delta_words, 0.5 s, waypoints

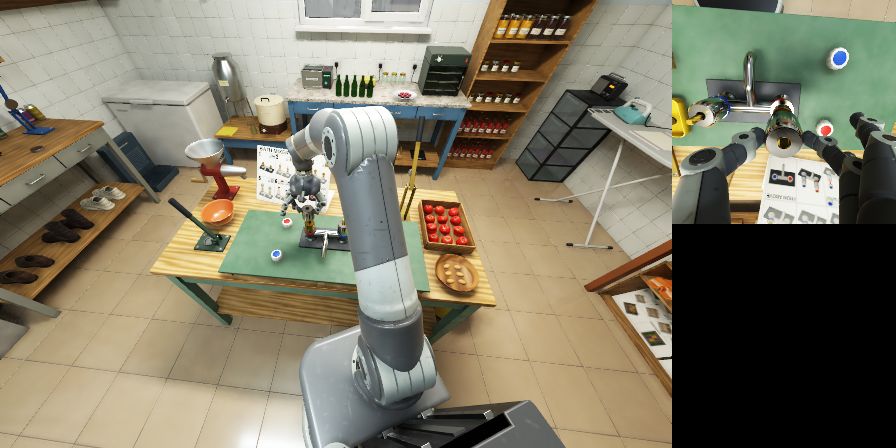R -116 652 647, -3 100 1, -99 -3 10, 47, tips 0 -37 175, 30 94 176, 0 34 177, -30 94 176. Base. Head -19 49. Camera 896, 0 75 66, 100 0 0

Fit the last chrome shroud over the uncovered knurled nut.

R right 1 down 52 away 1 close 15t500512497i500500500m500483495r500500500 B500500500 E500500
